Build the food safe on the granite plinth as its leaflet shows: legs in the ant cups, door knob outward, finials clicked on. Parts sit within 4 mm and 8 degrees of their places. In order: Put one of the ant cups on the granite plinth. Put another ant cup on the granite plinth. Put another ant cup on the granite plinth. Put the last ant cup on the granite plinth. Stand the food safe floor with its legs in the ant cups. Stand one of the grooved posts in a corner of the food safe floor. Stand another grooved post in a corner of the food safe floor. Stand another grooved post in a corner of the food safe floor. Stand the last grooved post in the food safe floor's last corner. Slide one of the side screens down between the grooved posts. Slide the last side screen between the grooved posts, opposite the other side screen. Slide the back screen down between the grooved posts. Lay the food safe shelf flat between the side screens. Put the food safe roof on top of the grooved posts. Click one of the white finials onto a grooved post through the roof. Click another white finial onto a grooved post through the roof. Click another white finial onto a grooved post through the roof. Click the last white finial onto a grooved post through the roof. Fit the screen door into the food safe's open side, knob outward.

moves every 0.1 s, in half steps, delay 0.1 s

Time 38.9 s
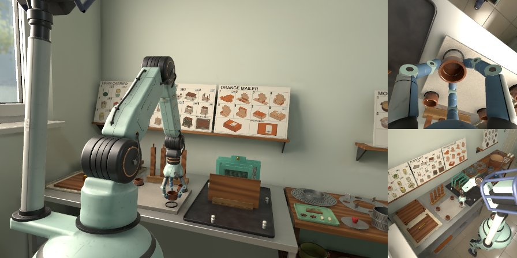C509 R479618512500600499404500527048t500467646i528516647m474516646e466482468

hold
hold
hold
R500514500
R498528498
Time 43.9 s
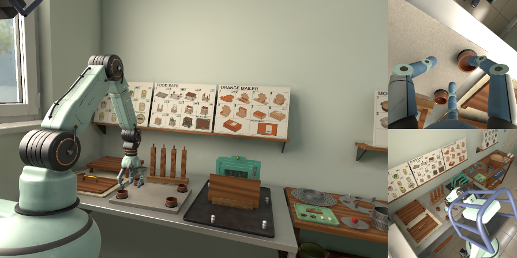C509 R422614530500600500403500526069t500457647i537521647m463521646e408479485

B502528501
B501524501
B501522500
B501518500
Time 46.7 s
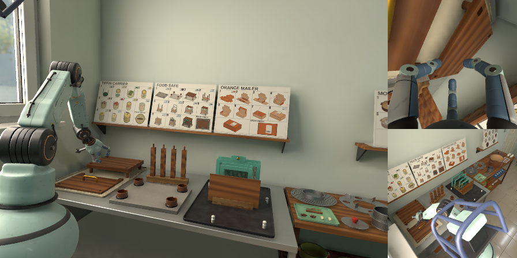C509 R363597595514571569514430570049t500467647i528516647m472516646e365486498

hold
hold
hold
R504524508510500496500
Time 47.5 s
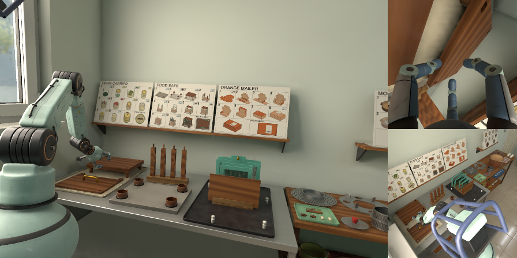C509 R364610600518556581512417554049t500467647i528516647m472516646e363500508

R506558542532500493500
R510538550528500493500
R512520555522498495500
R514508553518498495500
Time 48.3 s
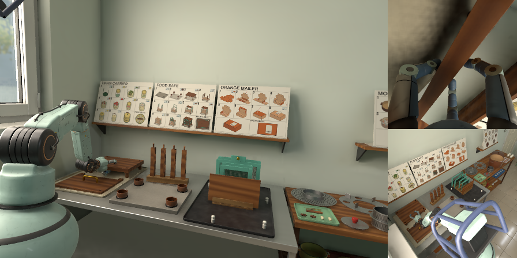C509 R368619621521526594505403525049t500467647i528516647m472516646e363529519

R509500532510500498500t500505500i495497500m504498500
R505500518506500498500
Rt500505500
Rt500505500i495497500m504498500
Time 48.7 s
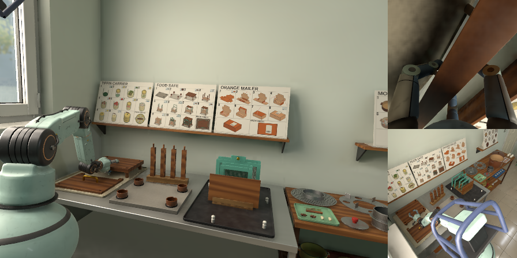C509 R369619626521521595504402520040t500472647i524514647m475514646e364533520

Rt500505500i495497500m504498500
Rt500501500
Rt500499500i495497500m504498501
Ri495497499m504498500
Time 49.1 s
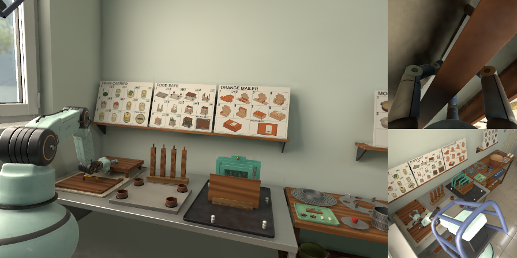C509 R369619626521521595504402520034t500473647i520512647m479513646e364533520

Ri495496499m504497500
Ri495496500m505497500
Rm504497500
Ri495496500m505497500
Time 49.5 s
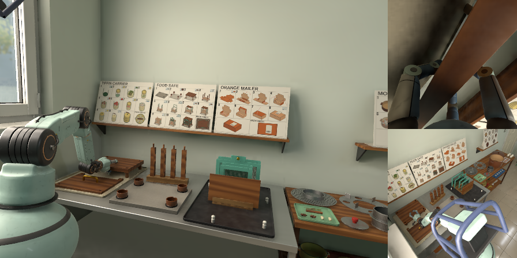C509 R369618626521520596504402520029t500472647i516511648m483511647e364533520

Ri494495499m505496500
Ri493495498m505496499
Ri493494498m506495499
Rm506495499
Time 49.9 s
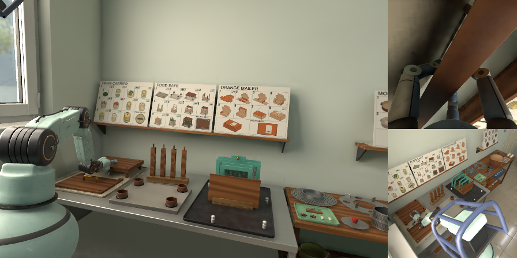C509 R369618626521520596504402520024t500472647i512510648m486510648e364533520

Ri494494499m506495499
Rm506494498
Ri494493498m507494498
Ri494493498m507493498
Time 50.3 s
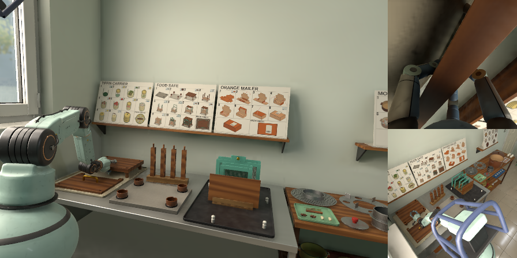C509 R369618626521520596504402520020t500471647i509509649m490509648e364533520

Rt500503499i497494498m503495498
Rt500515494i482486487m516487488
Rt500527487i470479472m529480473
R500506500t500535481i463474460m536475462
Ri465475462
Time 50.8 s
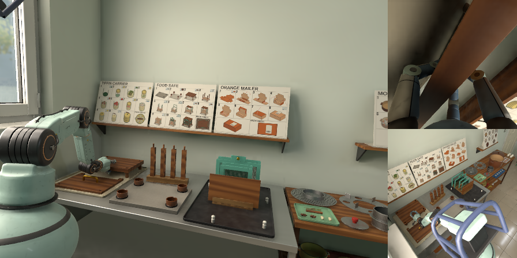C509 R369618626521520596504402520015t500472647i505508647m494508647e364533520

Rm534476464
hold
hold
R498490498504500500500
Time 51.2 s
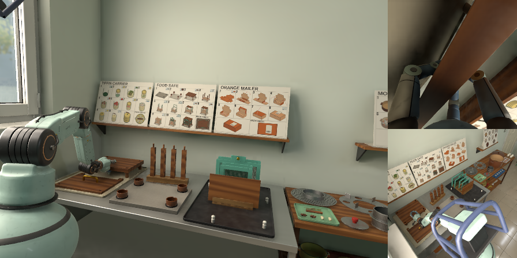C509 R369618626521519596504402519015t500473646i504508647m495508646e364534520

R498474498512498499500
R498460500516498497500
R498456498518500497500
R498456498518500497500
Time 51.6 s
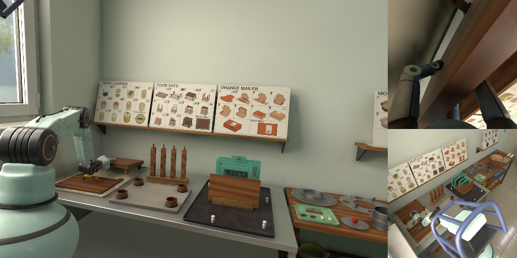C509 R369612626521509597502400509012t500473646i504506646m495506646e364533519

R498454500520500495500
R498458500520500495500
R498466498516500497500
R500480498510500498500
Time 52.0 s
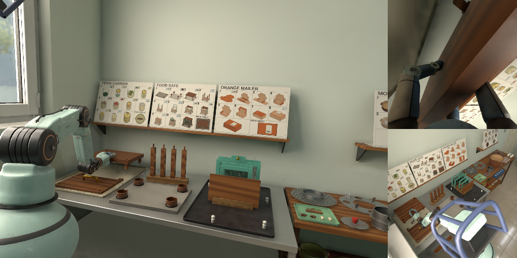C509 R368603625521497598500400497012t500473646i504506646m495506646e364532519

hold
hold
hold
R507494472504500498500
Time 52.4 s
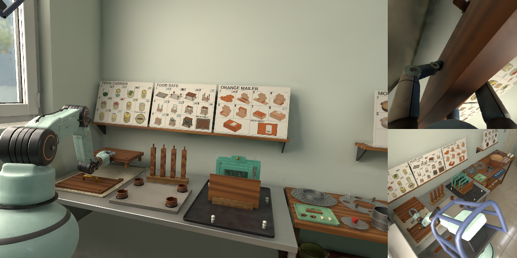C509 R368602626521496598499400496012t500473646i504506646m495506646e364532519

R515492445
R521488425
R524486415
R526488409
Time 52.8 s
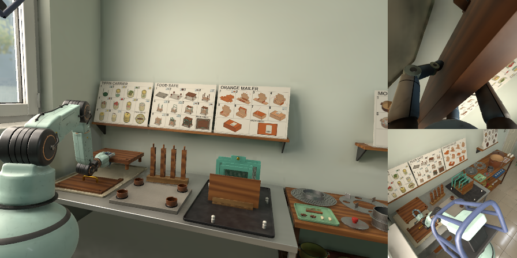C509 R372601610521495598499400495012t500473646i504506646m495506646e366524518

R528488407504502498500
R528488409
R526488409
R528488409
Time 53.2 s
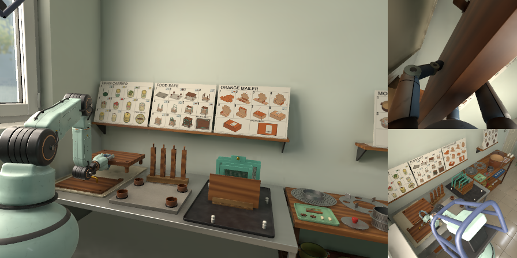C509 R378599590521495598499400495012t500473646i504507646m495506646e369517516

R532488407
R538490414
R548490416
R560492425
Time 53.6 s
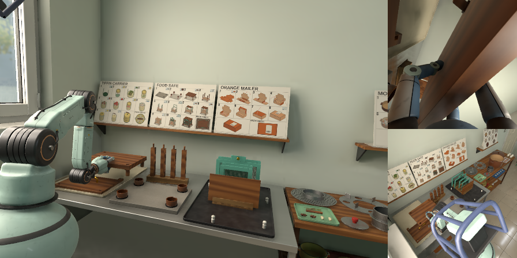C509 R387597571521495598499400495012t500473646i504506646m495506646e376514515

R569494433502502498500
R577498443
R582498448504502498500
R584498450
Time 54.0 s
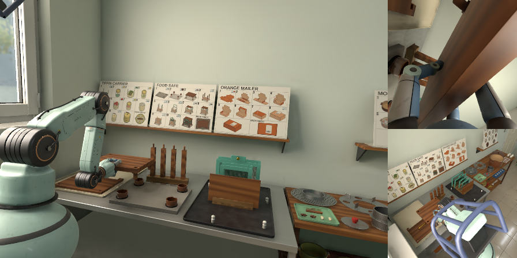C509 R403597558522495597498400495012t500473646i504507646m495506646e394515513

R582498452
R584498452
R584498452
R584498452
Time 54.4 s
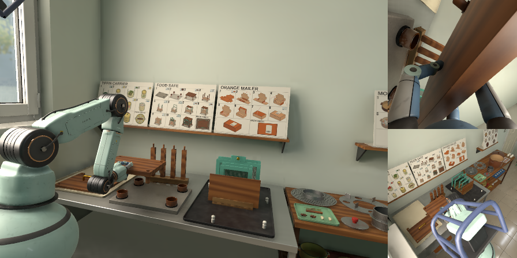C509 R422597548522494597497400495012t500473646i504506646m495506646e416517505

R584498452
R582498452
R580498454
R574502457
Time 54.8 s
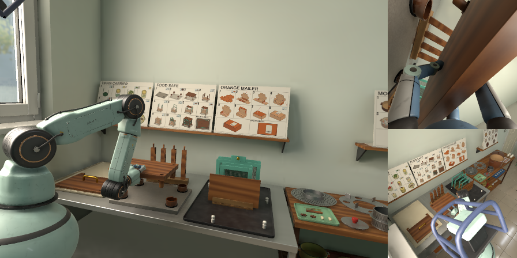C509 R440597537522494597497400495012t500473646i504507646m495506646e436516491

R566510461502502498500
R543520476
R520524491
R504516498
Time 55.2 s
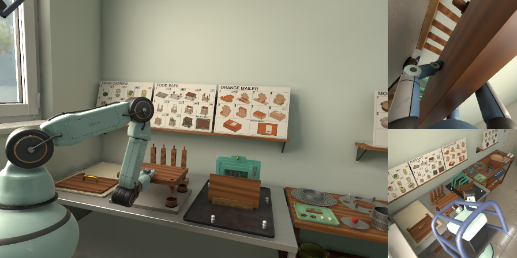C509 R450601532523494597497400495012t500473646i504507646m495506646e445520483

hold
R500498500504500500500
hold
hold
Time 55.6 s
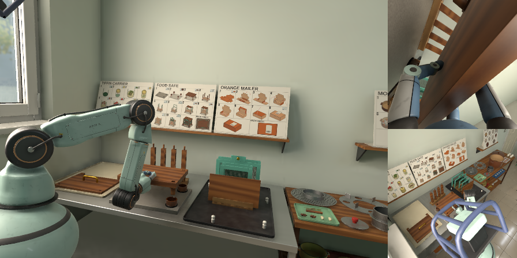C509 R450602532523493597497400494012t500473646i504507646m495506646e445521483

R496506496502502498500
R494516492
R496522494500502500500
R498524498
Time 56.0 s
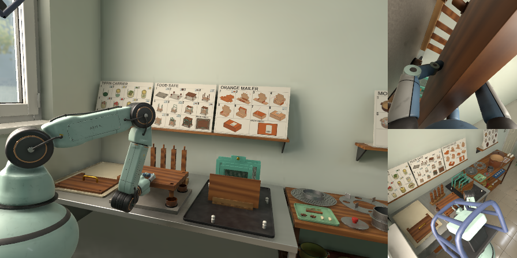C509 R450606530524494597497400495012t500473646i504507646m495506646e446525484

R498522500
R500518500
R500510498
hold
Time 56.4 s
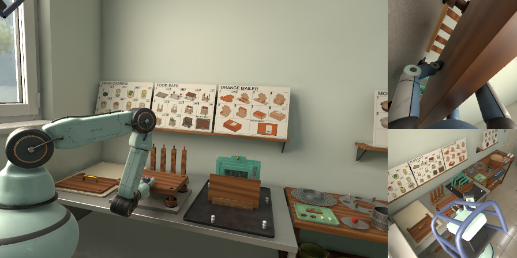C509 R450610530524494597497400495012t500473646i504507646m495506646e446529485

hold
hold
R500500502504496498500
R500502502504494498500
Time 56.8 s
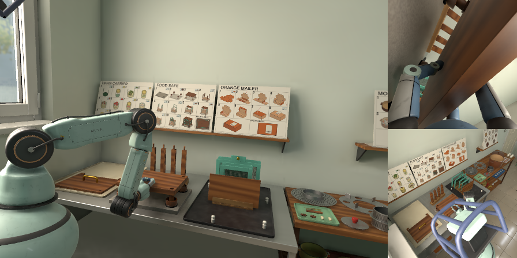C509 R449610531523494597497400494012t500473646i504507646m495506646e447530484

R500500500502496498500
hold
hold
hold
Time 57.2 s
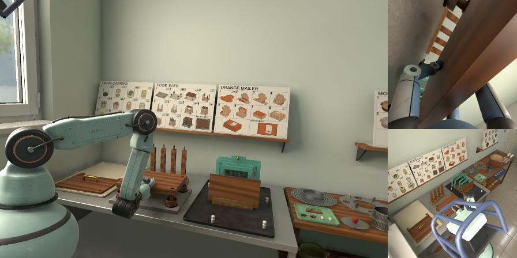C509 R449611531521494598496400494012t500473646i504507646m495506646e447530483

R500498498502502500500
hold
R500498500502502500500
hold
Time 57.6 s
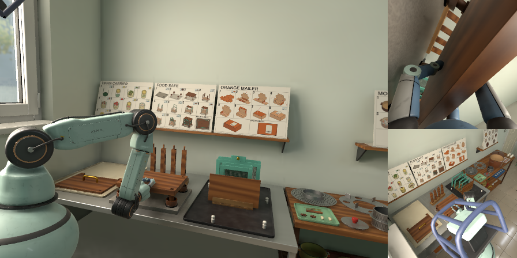C509 R450611530522494597497400495012t500473646i504507646m495506646e447530484

hold
hold
R498500500
R498504500502500500500
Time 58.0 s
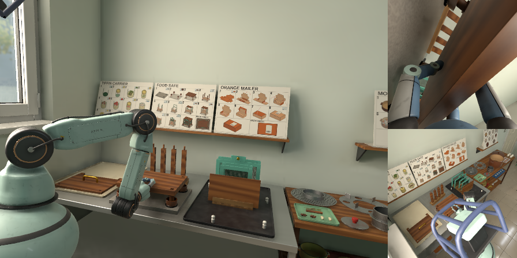C509 R449611531522494597497400495012t500473646i504507646m495506646e447531484

R498506502496500502500
R500506502488500503500
R500502500482500503500
R500500500480500503500
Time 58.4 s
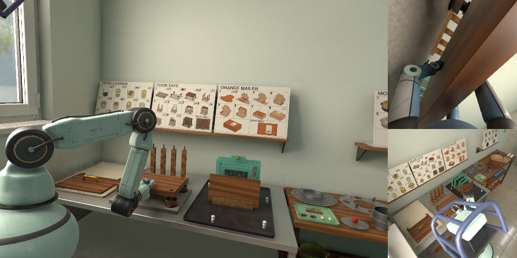C509 R449613531523503597499400504012t500473646i504506646m495506646e446526484

R500500502488500503500
Ri466477464
Rm533478465
R500498500498500500500
hold
